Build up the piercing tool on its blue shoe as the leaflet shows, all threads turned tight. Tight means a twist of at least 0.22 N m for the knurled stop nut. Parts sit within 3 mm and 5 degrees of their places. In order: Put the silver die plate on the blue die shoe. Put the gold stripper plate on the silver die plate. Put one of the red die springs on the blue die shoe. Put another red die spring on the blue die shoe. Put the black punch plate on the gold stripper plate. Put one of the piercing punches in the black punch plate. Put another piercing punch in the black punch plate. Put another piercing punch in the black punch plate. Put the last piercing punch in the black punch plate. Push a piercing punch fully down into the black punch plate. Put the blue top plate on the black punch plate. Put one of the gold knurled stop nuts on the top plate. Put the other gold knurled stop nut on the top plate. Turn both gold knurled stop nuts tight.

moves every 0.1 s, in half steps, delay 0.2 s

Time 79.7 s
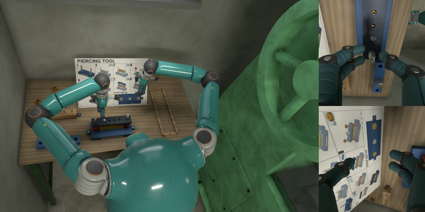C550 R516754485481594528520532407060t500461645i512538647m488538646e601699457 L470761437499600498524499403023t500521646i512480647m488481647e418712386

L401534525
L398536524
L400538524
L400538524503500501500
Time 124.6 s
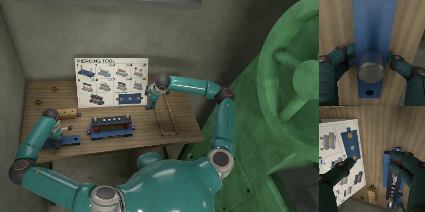C550 R530754462481594528520532407060t500461645i512538647m488538646e616699434 L419802410500600500523500403044t500530646i512469647m488469647e418728337

L501478502
L503476501
hold
hold
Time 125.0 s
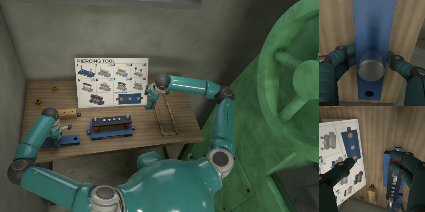C550 R530754462481594528520532407060t500461645i512538647m488538646e616699434 L419800410500600500523500403044t500530646i512469647m488469647e418727337

L501480497
R502502499 L502464499
L503442501502498499500e496472496
L504430500e496466496
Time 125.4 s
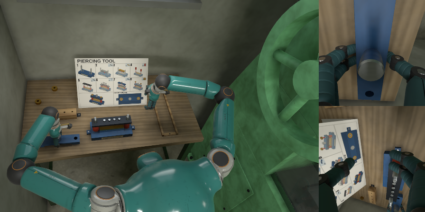C550 R530754462481594528520532407060t500461645i512538647m488538646e616699434 L419798410500600500523500403044t500530646i512469647m488469647e418726337

L512414501e499460498
L522402504e501458502
L540398509e504460512
L557410511e508466521
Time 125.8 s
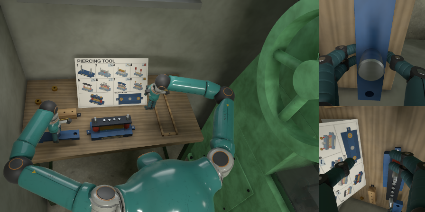C550 R530754462481594528520532407060t500461645i512538647m488538646e616699434 L420785410500600500524500403044t500530646i512469647m488469647e417720336

L574422519e513472529
L588434523e516476537
L597458523e521488546
L598470525e524492548
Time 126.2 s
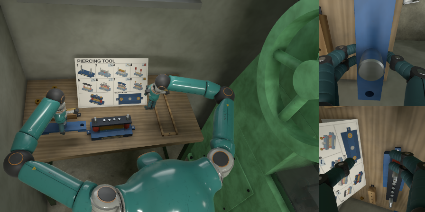C550 R530754462481594528520532407060t500461645i512538647m488538646e616699434 L431766413500600501525501403044t500530646i512469647m488469647e418713339

L601476527501500497500e528494551
L600484526e532496555
L603486526e538496557
L600482526e542494557
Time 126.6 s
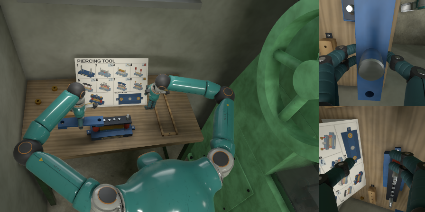C550 R530754462481594528520532407060t500461645i512538647m488538646e616699434 L452761419500600501524501403044t500530646i512469647m488469647e424711350

L599484524e547494557
L592488523e547496553
L577494519e542498544
L556502514e531502531
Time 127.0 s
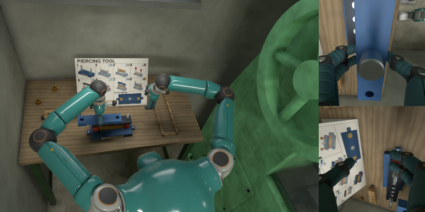C550 R530754462481594528520532407060t500461645i512538647m488538646e616699434 L474759425500600501524501403044t500530646i512469647m488469647e433711363

L532510506e517506516
L514514502e505508506
L503506501e500504500
L500496500e499500498
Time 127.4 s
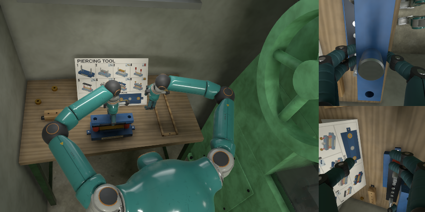C550 R530754462481594528520532407060t500461645i512538647m488538646e616700434 L487761428500600501524501403044t500530646i512469647m488469647e440712370

Le498494496
hold
L500492500
L496490511501500497500
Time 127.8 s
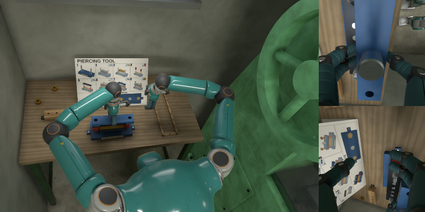C550 R530754462481594528520532407060t500461645i512538647m488538646e616699434 L487763428501600501524501403044t500530646i512469647m488469647e440713370

L493490521502500495500
L491490531504500494500
L491490536504502494500
L491490531504502494500
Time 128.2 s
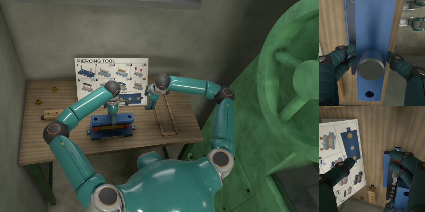C550 R530754462481594528520532407060t500461645i512538647m488538646e616699434 L486764431502600502524501403044t500530646i512469647m488469647e440713371

L494492523502500495500
L496498511
L501504502502500499500
L502508499
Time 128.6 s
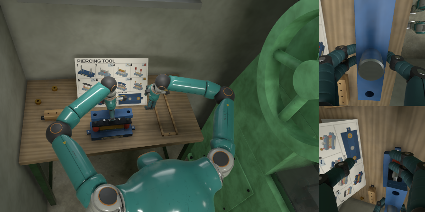C550 R530754462481594528520532407060t500461645i512538647m488538646e616699434 L484764438507600503524501403044t500530646i512469647m488469647e442714372

L499508498
L500512500
L502516499
L501518497
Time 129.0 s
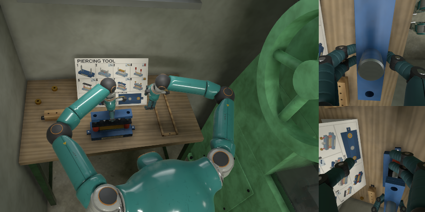C550 R530754462481594528520532407060t500461645i512538647m488538646e616699434 L484767438507600504524502403044t500530646i512469647m488469647e442716372

L501516497
L502514499e500506500
L500512500e500504500
L499504498
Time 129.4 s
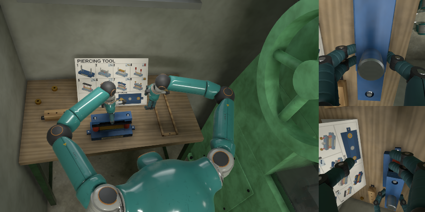C550 R530754462481594528520532407060t500461645i512538647m488538646e616699434 L484773438507600504524502403044t500530646i512469647m488469647e442719372

hold
hold
hold
hold
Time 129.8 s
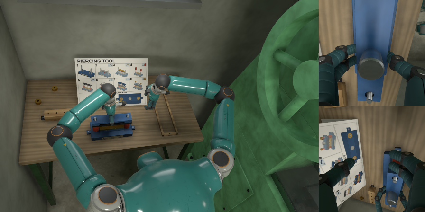C550 R530754462481594528520532407060t500461645i512538647m488538646e616699434 L484776438507600504524502403044t500530646i512469647m488469647e442721372

L501492497
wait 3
R499496485t500503500i500498500m500498500 L502500499t500487497i500511498m500510498
R495490469t500511499i500492499m500492499 Lt500501500i500501500m500501500
R492484448499498503500t500504500i500497500m500497500 Lt500502500i500498500m500498500
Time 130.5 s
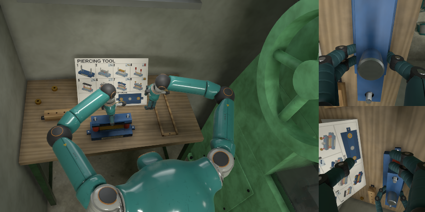C550 R530754462481594528520532407060t500461645i512538647m488538646e616699434 L485776438507600504524502403044t500530646i512469647m488469647e442721372

R488484432t500512498i500490499m500490499 L499496498t500502500i500497500m500497500
R488486428499498503500t500497501i500501501m500502501 L499482498t500503500i500496500m500496500
R488494432497498504500 L499466498t500508500i500493500m500493500
R493508454t500493501 L499450498505500502500t500507499i500495499m500495499
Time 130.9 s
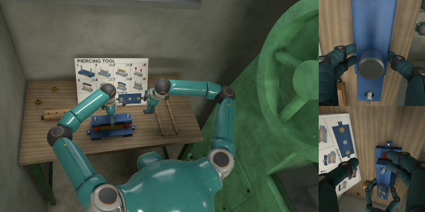C550 R528752450479594527521532407044t500470644i512531646m488531646e615698433 L485775438508600504524502403050t500533646i512467648m488467647e442721372

R496518479498498501500m500502500 L498436496512500505500t500504499e486460489
R499514494 L486424485518500509500m500499500
L469420471526498512500
R500498500 L455434460529498512500
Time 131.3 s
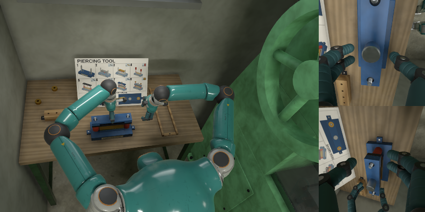C550 R527754442477594526522531407053t500464646i512534647m488535647e614698434 L484764437505599510524508403061t500540645i512462647m488462646e441715371

L451458455526498512500
L463490467520498508500
L481514485514500506500
hold
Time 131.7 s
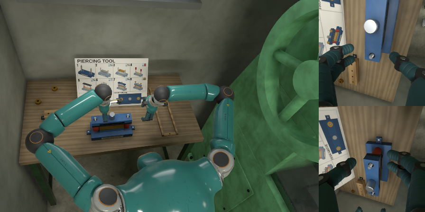C550 R527754442477594526522531407054t500464646i512534647m488535647e615698434 L475752429496595530524530407061t500540645i512461647m488461647e430708359

L498504501
hold
hold
B501500500
B508501500
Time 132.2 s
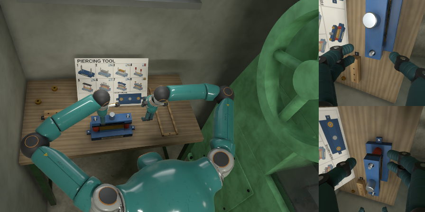C550 R527754442477594526522531407054t500464646i512534647m488535647e614698434 L473754429494594534523534409061t500540645i512461647m488461647e427709355

B520503500
B534504499
B546505499
B555507499
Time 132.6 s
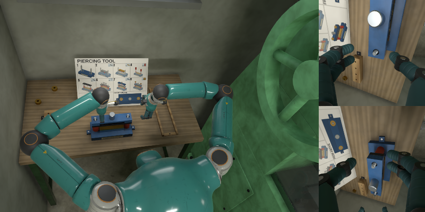C550 R525753446477594526522531408054t500464646i512534647m488535647e613698437 L471753433494594534522534409061t500540645i512461647m488461647e425709358

B559508499
B559507499
L501498497 B557507499
B550506500
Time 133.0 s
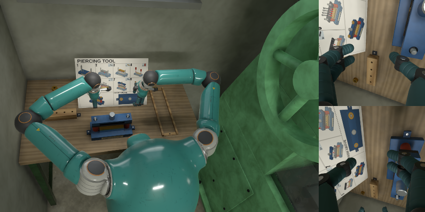C550 R512754468478594526521531407054t500464646i512534647m488535647e602698456 L459754455495594533522534408061t500540645i512461647m488461647e414709378

B538504500
L502498495 B525503500
B511502499
hold
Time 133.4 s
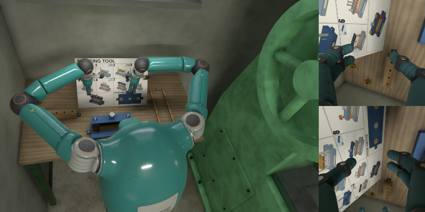C550 R502754486478594525521530407054t500464646i512534647m488535647e591698476 L449755473495594533522533408061t500540645i512461647m488461647e403709398

hold
hold
hold
hold
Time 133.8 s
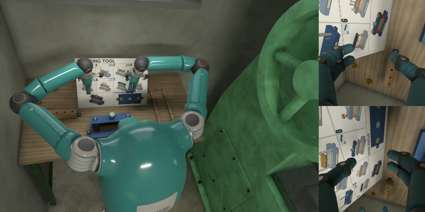C550 R502754486477594526521531407054t500464646i512534647m488535647e590698478 L449754473495594534522534409061t500540645i512461647m488461647e401709400

hold
hold
R500500500 L482504505497500499500t500499500i500501500
L461512511496500500500t500493499i500505499m500505499
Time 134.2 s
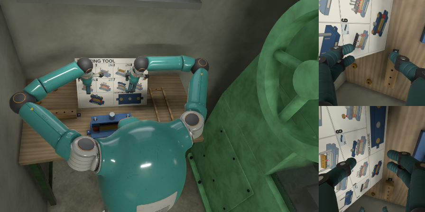C550 R502754486478594526521531407054t500464646i512534647m488535647e590698478 L449754473495594533522534408061t500540645i512461647m488461647e401709400

L436520519493500499500t500497500i500503500m500503500
L416524524492500497500t500493499i500506499m500506499
L403526526490500498500t500485497i500512498m500512498
L398528524490500498500t500501500i500500501m500501500
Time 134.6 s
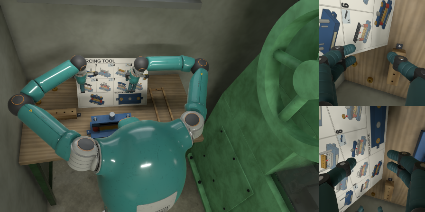C550 R502754486478594526521531407054t500464646i512534647m488535647e590698478 L438757476495596529522530407054t500536645i512464646m488464646e400711398

L394530520489500501500t500505501i500497501m500497501
L395530513489502501500t500509502
L396528503490502498500
L396528494490500498500e499504498
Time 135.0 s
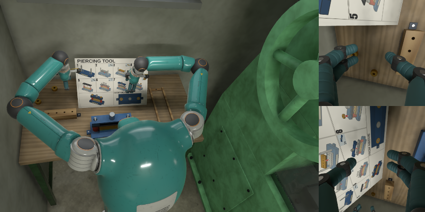C550 R502754486478594526521531407054t500464646i512534647m488535647e590698478 L416764481497598521522521405050t500534645i512467647m488467646e399714397

L394530486489500501500
L397530482489500501500
L402540478487500500500
L409548479486500498500
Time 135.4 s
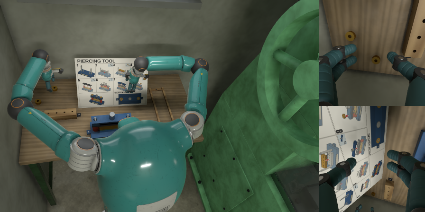C550 R502754486478594526521531407054t500464646i512534647m488535647e590698478 L393770479498599513522513403053t500536645i512465647m488465647e399715397

L429566484488500499500
L453576488491500500500
L474566493492500502500
L490544498
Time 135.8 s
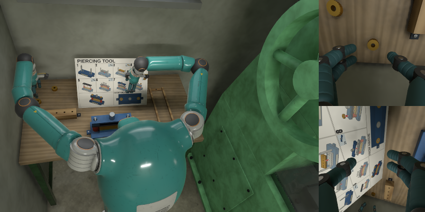C550 R502754486478594526521531407054t500464646i512534647m488535647e590698478 L376782474500600503522503402053t500536645i512465647m488465647e403720402

L498522501498500501500
hold
hold
L500500500
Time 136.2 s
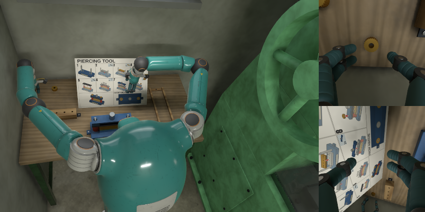C550 R502754486478594526521531407054t500464646i512534647m488535647e590698478 L374791474500600500522500402053t500536645i512465647m488465647e407725407

L500504500t500496500i500504500m500504500
L500514500t500495500i500505500m500505500
L503526501t500495500i500505500m500505500
L503536501t500495500i500505500m500505500
L503540501t500495500i500505500m500505500
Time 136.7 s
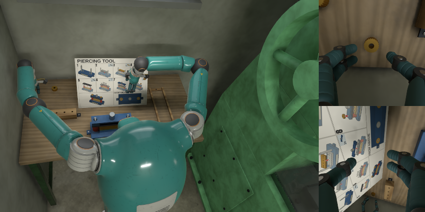C550 R502754486478594526521531407054t500464646i512534647m488535647e590698478 L374792474500600500522500402049t500533645i512468647m488467647e407726407

L500536500t500495500i500505500m500505500
L500528500t500495500i500505500m500505500
L500516500t500495500i500505500m500505500
Lt500495500i500505500m500505500
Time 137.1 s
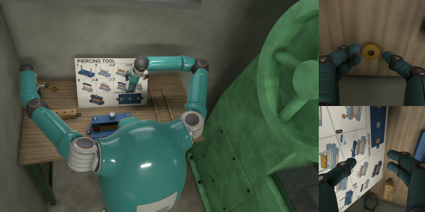C550 R502754486478594526521531407054t500464646i512534647m488535647e590698478 L374800474500600500522500402037t500527645i512473647m488473647e409730408

Lt500495500i500505500m500505500
Lt500498500i500500499m500505500
Lt500497499i500503499m500502499
Lt500490497i500508498m500507498
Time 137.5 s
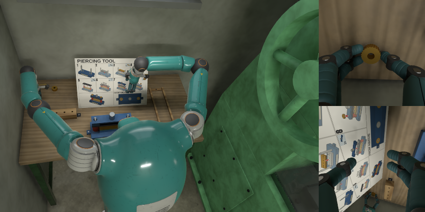C550 R502754486478594526521531407054t500464646i512534647m488535647e590698478 L374802474500600500522500402028t500523646i512478647m488478647e410731409

Lt500485494i500513496m500511496
Lt500488496i500510498m500509497
Lt500488496i500510497m500510497
hold
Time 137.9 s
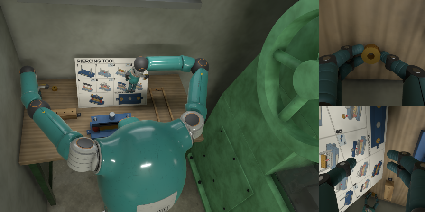C550 R502754486478594526521531407054t500464646i512534647m488535647e590698478 L374802474500600500522500402025t500521645i512479646m488479647e410731409

L500496500
L500484500
L504468500500496500500
L524452499500488500500e470470472
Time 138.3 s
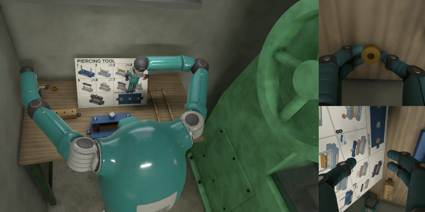C550 R502754486478594526521531407054t500464646i512534647m488535647e590698478 L374802474500600500522500402025t500521645i512479647m488480647e410731409

L548444498499480498500t500487496e462466461
L573450494499476498500t500485494i500512496m500511496e464472460
L596462494499474498500t500484494i500513496m500513496e473482464
L603466495500474500500t500483493i500514495e484484477
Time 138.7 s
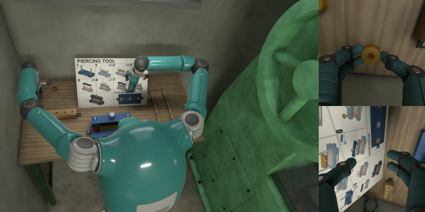C550 R502754486477594526521531407054t500464646i512534647m488535647e590698478 L379792474500600500530500404025t500521645i512479647m488480647e404726404

L605468494499474498500e492486488
L601468492499474498500e495486494
L601466487499474498500e496486497
L598466477499472498500e498486496
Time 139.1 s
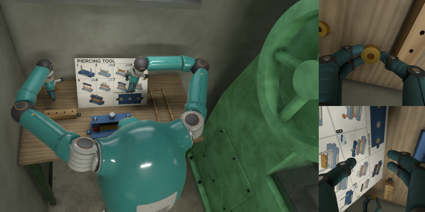C550 R502754486478594526521531407054t500464646i512534647m488535647e590698478 L400785472499600500547500412024t500521645i512479646m488480647e400722398

L596464469499472498500
L591464459499472498500
L587468451499472498500
L581468443499472498500
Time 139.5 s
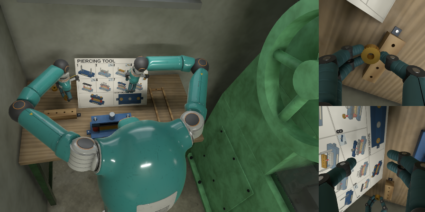C550 R502754486477594526521531407054t500464646i512534647m488535647e590698478 L422777468499600500564501423024t500521645i512479646m488480647e399719397

L577466434497472499500
L569466427497472499500
L565468425499474498500e493476486
L565468420499474498500
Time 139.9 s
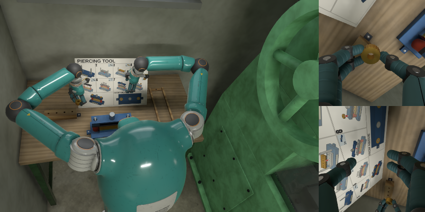C550 R502754486478594526521531407054t500464646i512534647m488535647e590698478 L440770456499600500579501438024t500521645i512479646m488480647e398716395

L563470421497474499500
L559474426497472499500
L552482434497474499500
L536502455499480498500
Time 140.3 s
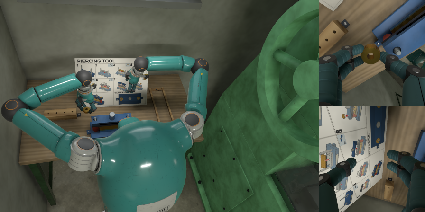C550 R502754486478594526521531407054t500464646i512534647m488535647e590698478 L454763439499600500589501455024t500521645i512479646m488480647e396711392

L517520480499488498500
L506518495
R500500500 L502506499500498500500
hold
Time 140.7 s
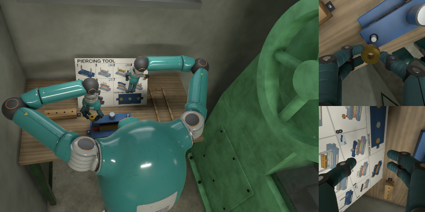C550 R502754486478594526521531407054t500464646i512534647m488535647e590698478 L462763428500600500595501468024t500521645i512479646m488480647e397710393

hold
hold
L501502506
L505502509
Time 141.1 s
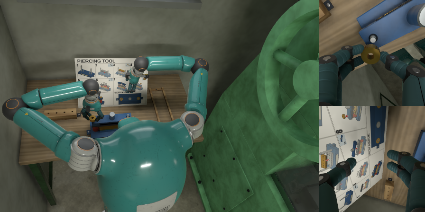C550 R502754486478594526521531407054t500464646i512534647m488535647e590698478 L462764428499600500595501469024t500521645i512479646m488480647e397711393

L505502511
L505502511
L505502509498500501500
L505502509
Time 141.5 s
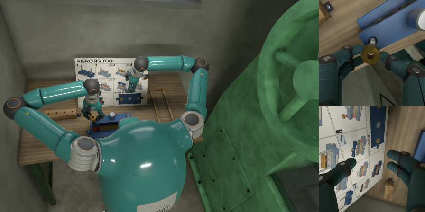C550 R502754486478594526521531407054t500464646i512534647m488535647e590698478 L463765430500600500595501469024t500521645i512479646m488480647e398711394

L505502511
L505502511t500484494i500514496m500514495
L504502507
L502506504
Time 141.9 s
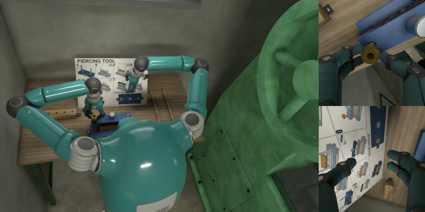C550 R502754486478594526521531407054t500464646i512534647m488535647e590698478 L464765432499600499595501469024t500521645i512479646m488480647e399712397

L501510502
L500510500
L500510500
L500512500
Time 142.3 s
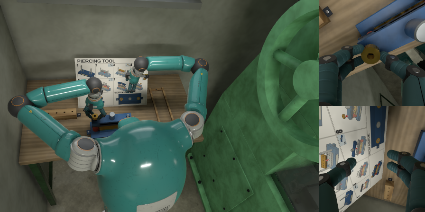C550 R502754486478594526521531407054t500464646i512534647m488535647e590698478 L464767433499600499595501469024t500521645i512479647m488480646e400713398

L500510500
hold
L500500500
hold
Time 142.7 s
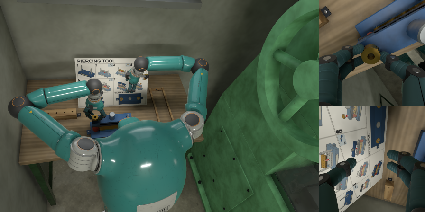C550 R502754486478594526521531407054t500464646i512534647m488535647e590698478 L464769433499600500595501469024t500521645i512479646m488480646e400714398

L500500500
hold
hold
hold
Lt500491497i500507498m500507498
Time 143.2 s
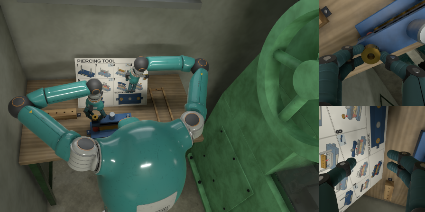C550 R502754486478594526521531407054t500464646i512534647m488535647e590698478 L464768433499600500595501469025t500521645i512479647m488480646e400714398

L500498500t500499500i500501500m500501500
Lt500501500i500499500m500499500
L500496500t500503500i500497500m500497500
L500480500t500503500i500496500m500496500
L501462502t500508500i500492500m500492500
L499444512506500499500t500512500i500488500m500488500
L498436528512500501500t500510500i500491500
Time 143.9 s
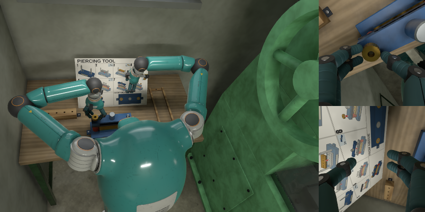C550 R502754486478594526521531407054t500464646i512534647m488535647e590698478 L464765433499600500595501469032t500525646i512475647m488476647e400713398

L495450561519500502500
L494468590522500500500
L493478606525500501500
L493482606525500501500
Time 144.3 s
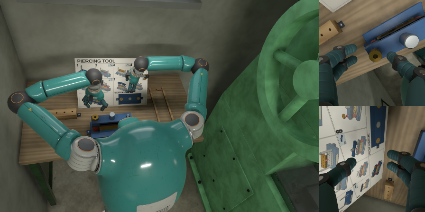C550 R502754486478594526521531407054t500464646i512534647m488535647e590698478 L464754443499599510595504469053t500535646i512466647m488466647e401707399

L493488602523500502500
L493494593523500502500
L496510563518500500500
L497526530513500500500
